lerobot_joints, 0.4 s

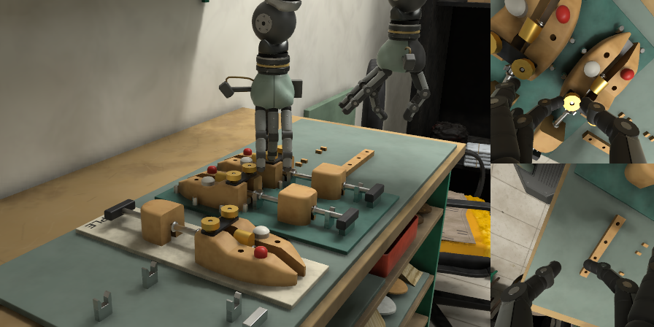R joints 113 61 -121 134 -75 0 129, 379 -283 1037, 0 0 -100, 85 52 0, 31, tips 0 -25 145, 23 102 130, 0 23 146, -23 103 129. L joints 107 -9 -129 78 -51 24 -56, 541 -64 990, 0 0 -100, 57 -82 0, 20, tips 0 19 145, 23 -77 145, 0 -18 146, -23 -78 145. Torso joints 849. Base. Camera 52 790 1320, 51 -79 -34, -84 -54 1
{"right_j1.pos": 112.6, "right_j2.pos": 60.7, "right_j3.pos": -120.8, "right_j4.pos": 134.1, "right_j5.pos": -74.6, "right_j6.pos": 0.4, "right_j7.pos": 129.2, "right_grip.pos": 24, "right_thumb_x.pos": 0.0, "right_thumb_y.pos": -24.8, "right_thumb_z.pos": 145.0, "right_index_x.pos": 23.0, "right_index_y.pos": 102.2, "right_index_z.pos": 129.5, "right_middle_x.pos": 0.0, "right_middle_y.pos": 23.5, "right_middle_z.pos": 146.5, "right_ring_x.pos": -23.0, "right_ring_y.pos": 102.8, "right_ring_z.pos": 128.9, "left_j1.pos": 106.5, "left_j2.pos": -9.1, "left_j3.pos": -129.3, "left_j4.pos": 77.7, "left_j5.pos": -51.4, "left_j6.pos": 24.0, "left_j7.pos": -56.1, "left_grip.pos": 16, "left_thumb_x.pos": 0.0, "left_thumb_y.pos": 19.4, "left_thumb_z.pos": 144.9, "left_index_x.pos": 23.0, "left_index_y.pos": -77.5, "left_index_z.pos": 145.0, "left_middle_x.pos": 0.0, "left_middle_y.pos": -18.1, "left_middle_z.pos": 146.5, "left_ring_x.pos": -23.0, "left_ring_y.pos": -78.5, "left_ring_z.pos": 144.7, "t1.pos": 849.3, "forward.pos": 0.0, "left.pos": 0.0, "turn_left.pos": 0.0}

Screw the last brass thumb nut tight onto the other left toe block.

{"right_j1.pos": 112.5, "right_j2.pos": 60.7, "right_j3.pos": -120.9, "right_j4.pos": 134.1, "right_j5.pos": -74.5, "right_j6.pos": 0.3, "right_j7.pos": 129.2, "right_grip.pos": 24, "right_thumb_x.pos": 0.0, "right_thumb_y.pos": -25.2, "right_thumb_z.pos": 145.1, "right_index_x.pos": 23.0, "right_index_y.pos": 101.6, "right_index_z.pos": 129.6, "right_middle_x.pos": 0.0, "right_middle_y.pos": 23.6, "right_middle_z.pos": 146.4, "right_ring_x.pos": -23.0, "right_ring_y.pos": 102.8, "right_ring_z.pos": 129.0, "left_j1.pos": 104.8, "left_j2.pos": -8.3, "left_j3.pos": -126.7, "left_j4.pos": 76.7, "left_j5.pos": -54.7, "left_j6.pos": 22.5, "left_j7.pos": -53.6, "left_grip.pos": 5, "left_thumb_x.pos": 0.0, "left_thumb_y.pos": 20.4, "left_thumb_z.pos": 144.9, "left_index_x.pos": 23.0, "left_index_y.pos": -77.6, "left_index_z.pos": 144.9, "left_middle_x.pos": 0.0, "left_middle_y.pos": -18.1, "left_middle_z.pos": 147.5, "left_ring_x.pos": -23.0, "left_ring_y.pos": -79.2, "left_ring_z.pos": 144.8, "t1.pos": 849.8, "forward.pos": 0.0, "left.pos": 0.0, "turn_left.pos": 0.0}
